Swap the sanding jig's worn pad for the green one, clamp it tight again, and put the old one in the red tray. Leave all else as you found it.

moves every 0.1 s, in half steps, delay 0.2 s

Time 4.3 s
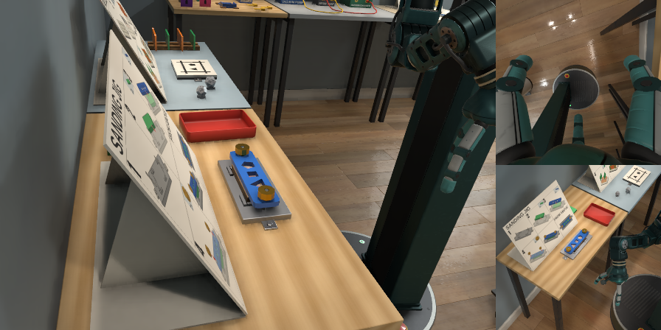C531 R604578387503599486414510550148t500416653i573542653m427542653e595546465

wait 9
R497500500
R486500496497498505500t500506500i495497500m505497500
R474502490493494514500t500512500i490494500m510494500
R457502486489490522500t500511500i490494500m510494500
R443504482488486526500t500509500i491495500m509495500
R434502480487484531500t500506500i491495500m509495500
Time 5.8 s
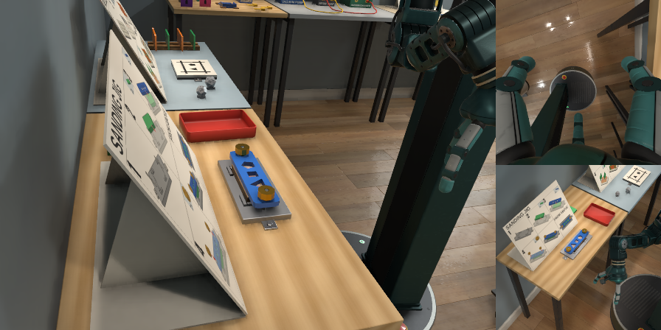C531 R601578386499599484413507548139t500422653i567539653m433539653e594546465

R432500481487484534500t500505500i491495500m509495500
R433496482488484533500t500505500i491495500m509495500
R433496485490482532500t500507500i491495500m509495500
R434494487491480533500t500508500i491495500m509495500
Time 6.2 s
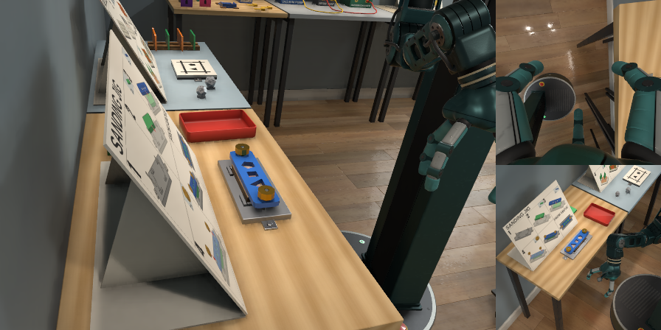C531 R588579381481595474408492538114t500432653i556532653m444532653e593545464

R437492487493480535500t500508500i490494500m510494500
R439490489494480534500t500508500i490494500m510494500
R439488489496480532500t500508500i490494500m510494500
R440488490497480534500t500508500i490494500m510494500
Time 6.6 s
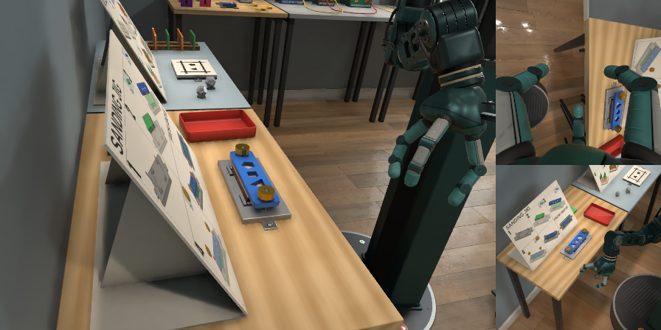C531 R573577378464586464408472526092t500441653i545526653m455526653e592545464

R442488493500480534500t500509500i489494500m511494500
R445488496501478533500t500512500i490494500m510494500
R448486497503478532500t500512500i495497500m505497500
R449486498504478530500t500513500i496498500m504498500
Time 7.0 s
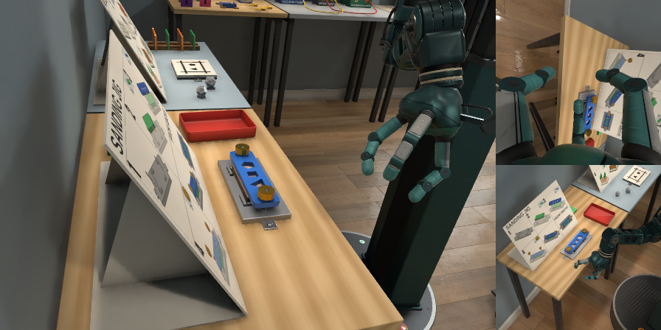C531 R560575376451575456414451513067t500451653i533519653m467519653e591545464

R452486498506478532500t500505499i493496498m507496498
R453488500507478530500t500516494i477487490m523487490
R456488503509478529500t500504500i501500500m499500500
R459490503510476528500t500511497i492495496m508495496
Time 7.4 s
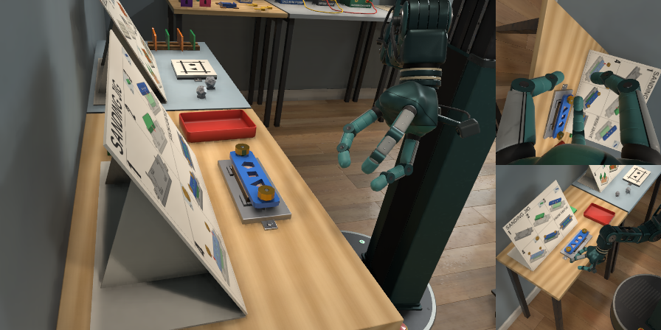C531 R549572375443564448426433498046t500466653i526515653m474515653e589545463

R460490505513476528500t500496502i512507504m488507504
R461492506513478528500t500496502
R462492508515478527500
R464494509516476526500t500498501
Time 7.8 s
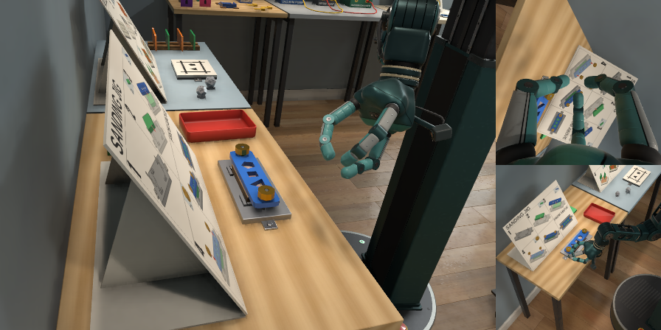C531 R540569375440556443443420481026t500475650i517510649m483510649e588545463

R466496510516476523500
R469498513518478522500
R470498514521478522500
R472498516522478521500
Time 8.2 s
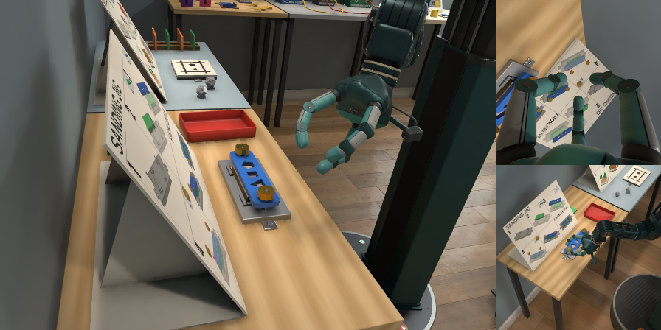C531 R533568377441551438463414464043t500470653i526515652m474515652e586544463

R470500517521478519500
R471502519523478518500
R474504522524480516500
R475506523526480515500
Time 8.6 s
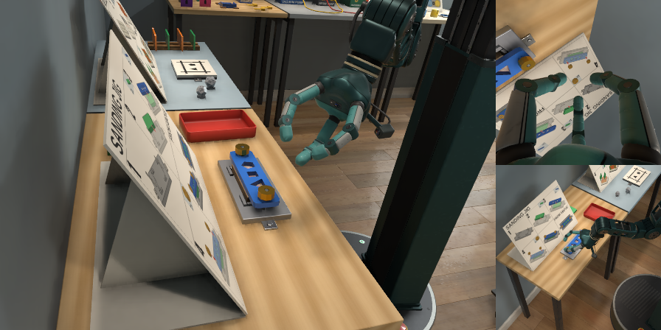C531 R526568380444552436483417447044t500470652i526515652m474515652e584544463

R478506524526480515500
R478506526526480512500
R479508531527482511500
R479508531527482511500
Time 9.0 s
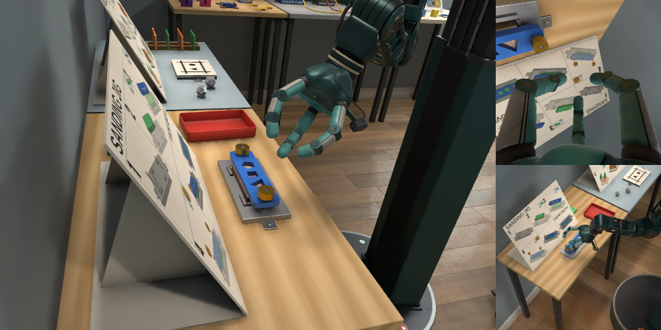C531 R521569385447557437502427431044t500470652i526515652m474515652e583544463

R480508532526482510500
R481508534526482507500
R483510535528484505500
R482510538529484504500
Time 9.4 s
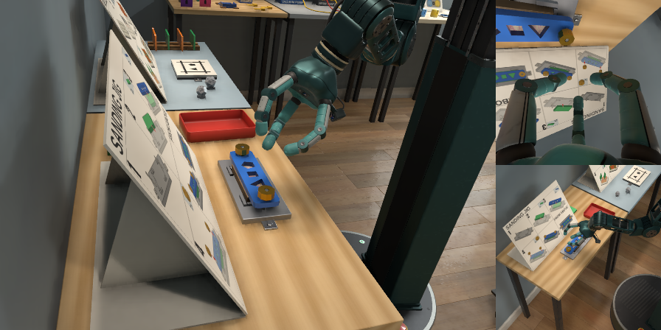C531 R517571391451565442517442420044t500470652i526515652m474515652e582544464

R482508538529486504500
R484506540529486504500
R485506541528486503500
R486506543528486500500
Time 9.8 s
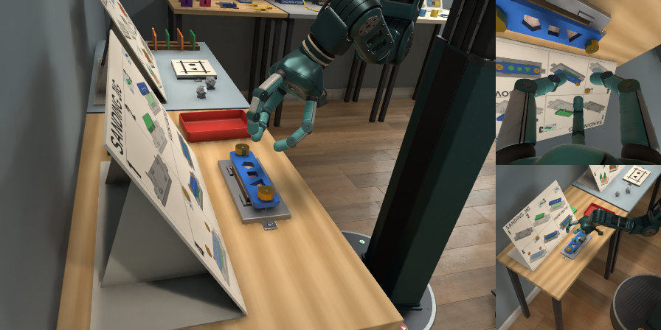C531 R513573399455575451529461413044t500470652i526515652m474515652e580543464

R487506544528488500500
R487506544528488500500
R490506545530488499500
R490502545529488497500
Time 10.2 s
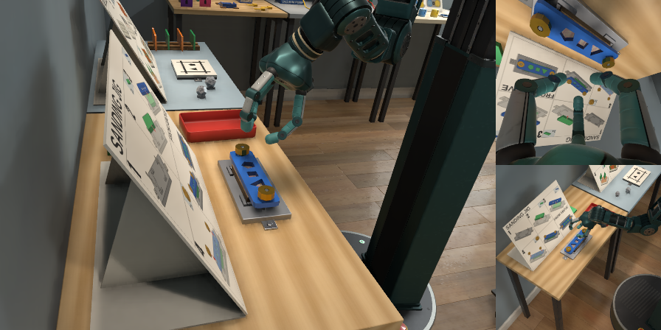C531 R510574409459583463538479410044t500470652i526515652m474515652e579543464

R491502546527490495500
R493500545527492495500
R495500544525492495500
R495500535520494496500
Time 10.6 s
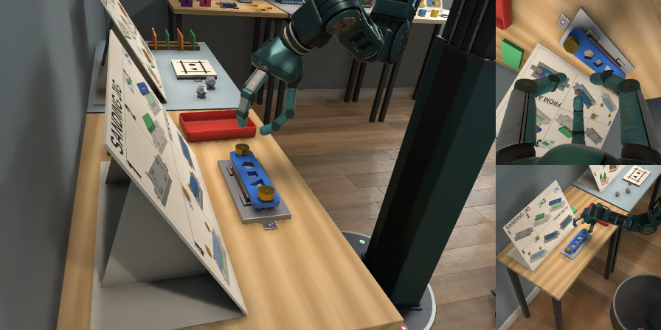C531 R508575419464590478546497411044t500470652i526515652m474515652e577543464

R496500524513496497500
R499500511507498499500
hold
hold
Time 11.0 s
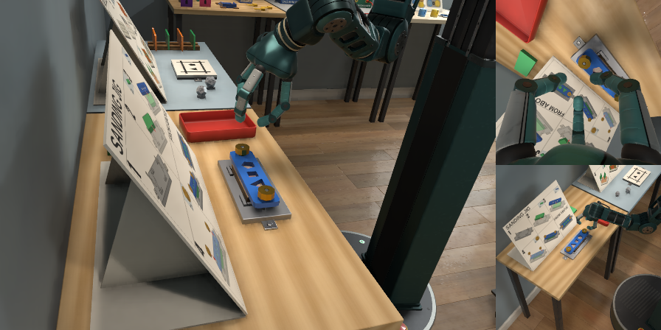C531 R507575426467594490550508414044t500470652i526515652m474515652e577543465

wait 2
R500500503
B500500501
B500500503
B501500504
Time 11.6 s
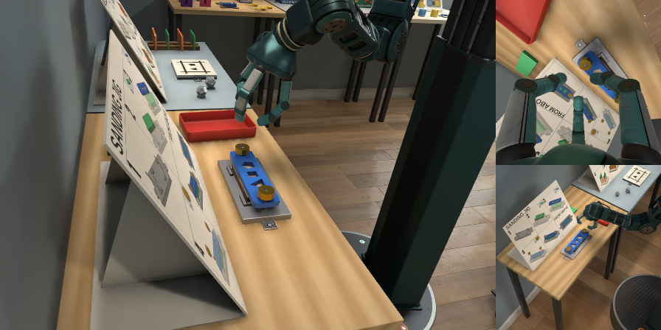C531 R507575427467594491550509414044t500470652i526515652m474515652e577543465

R500500503 B501500504
R498500504500502500500 B501500505
R498500507 B501500506
R498498507500502500500 B501500507
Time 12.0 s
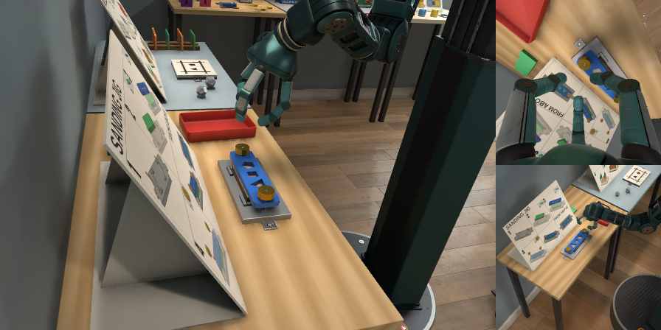C531 R508575426467594490551509414044t500470652i526515652m474515652e577543465

R499500508500502500500 B501500507
R498500510500504500500 B501500508
R496500511 B502500508
R495500512500502500500 B502500509
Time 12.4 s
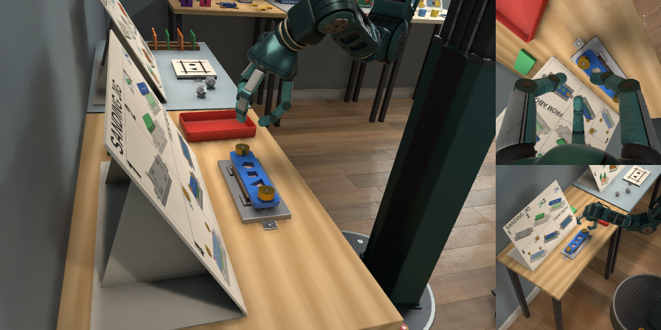C531 R508575426467594490551509415044t500470652i526515652m474515652e577543464

R496500514500504500500 B502500510
R496500514 B501500511
R496500514500504500500 B502500511
R497500515500504500500 B502500512
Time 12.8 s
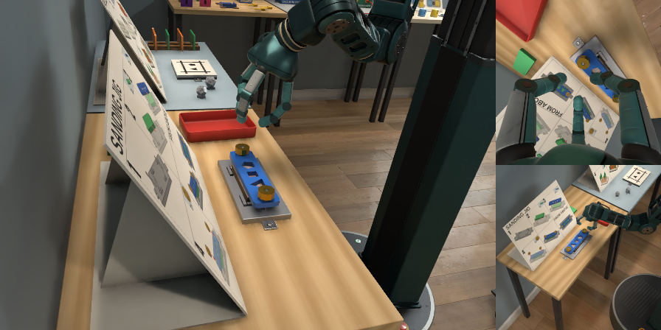C531 R508575425467594490551509415044t500470652i526515652m474515652e577543464

R494500518500504500500 B502500513
R493500519500504500500 B502500514
R494500521500506500500 B503500514
R494500521500506500500 B503500515
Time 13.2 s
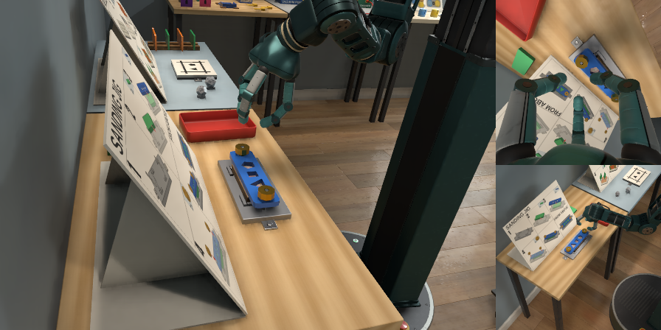C531 R509575425467594490552509415044t500470652i526515652m474515652e577544464

R492500522500506500500 B503500516
R492500522500506500500 B503500516
R492500522500506500500 B503500517
R492500525500506500500 B503500517
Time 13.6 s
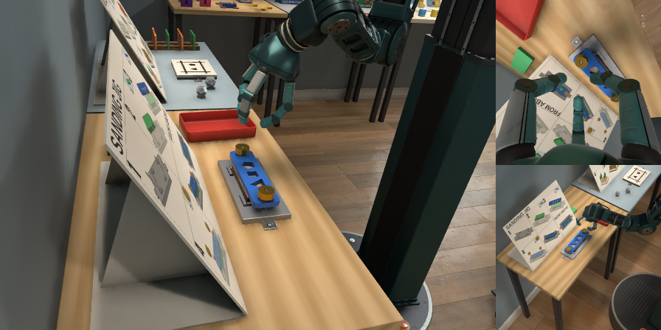C531 R509575424467594489552508415044t500470652i526515652m474515652e577544464

R492500525500506500500 B503500518
R492500528501508502500 B503500518
R492500528501508502500 B503500519
R490500529500508500500 B503500520
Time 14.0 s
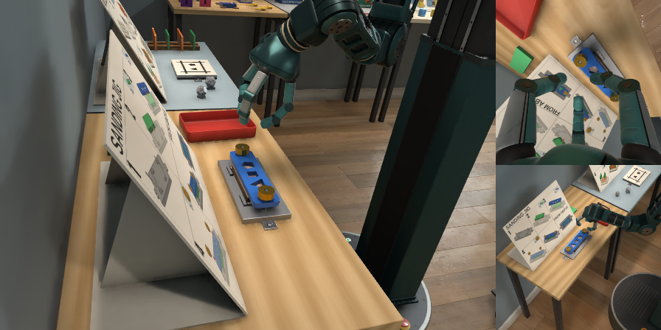C531 R509575424468594489553508415044t500470652i526515652m474515652e576545464

R490500529500508500500 B503500521
R490500529500508500500 B504500521
R489498530500508500500 B504500521
R488500533502508499500 B504500521
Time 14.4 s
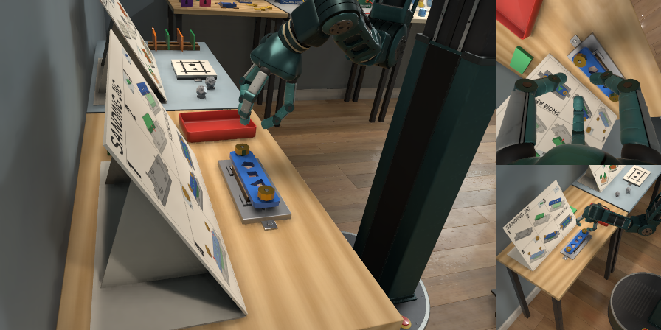C531 R510576424467594489553509416044t500470652i526515652m474515652e577545464

R488500533502508499500 B504500522
R490500535500508500500 B504500523
R488500533500510500500 B504500523
R488500533501510502500 B504500523
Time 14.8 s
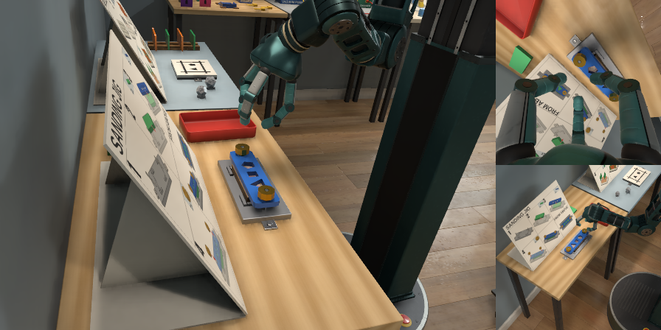C531 R509575424468594489553509416044t500470652i526515652m474515652e576546463

R487500534501510502500 B504500524
R488500536500508500500 B504500524
R488500536500508500500 B504500524
R487500537500510500500 B504500525
